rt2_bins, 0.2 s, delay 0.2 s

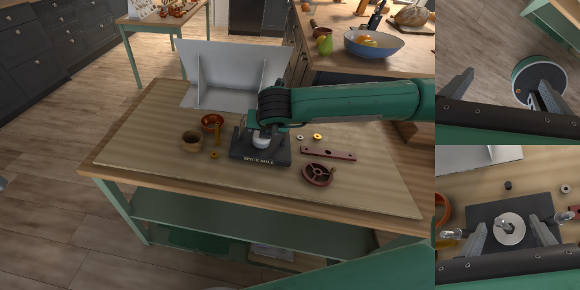R 569 -260 100, 53 -23 -82, -39 -92 0, 72. L 436 419 191, 0 0 -100, 0 -100 0, 110. Base. Camera 133 -16 526, 68 -15 -72, -21 -98 0

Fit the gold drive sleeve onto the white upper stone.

0 129 132 164 128 128 126 88 128 128 128 128 128 128 0 128 128 128
